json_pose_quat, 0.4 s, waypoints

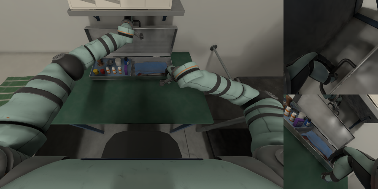R 450 -140 132, 10 0 -99, 99 0 10, 39, tips 12 13 104, 18 65 105, 3 66 105. L 793 65 251, 80 0 -61, -61 0 -80, 13, tips 13 -27 103, 18 -51 105, 4 -53 105. Base. Head 0 54. Camera 131 -1 546, 47 0 -88, 0 -100 0
{"right": {"position": [0.450, -0.140, 0.132], "rotation": [0.035, 0.704, 0.708, 0.037], "gripper": 0.039, "thumb": [0.012, 0.013, 0.104], "index": [0.018, 0.065, 0.105], "middle": [0.003, 0.066, 0.105]}, "left": {"position": [0.793, 0.065, 0.251], "rotation": [0.315, -0.636, 0.631, -0.313], "gripper": 0.013, "thumb": [0.013, -0.027, 0.103], "index": [0.018, -0.051, 0.105], "middle": [0.004, -0.053, 0.105]}, "base": [0.000, 0.000, 0.000], "head": [0.001, 0.950]}

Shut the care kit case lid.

{"right": {"position": [0.450, -0.140, 0.133], "gripper": 0.040, "thumb": [0.012, 0.014, 0.104], "middle": [0.004, 0.065, 0.105]}, "left": {"position": [0.791, 0.066, 0.250], "gripper": 0.005, "thumb": [0.013, -0.028, 0.103], "index": [0.018, -0.048, 0.104], "middle": [0.004, -0.050, 0.105]}}
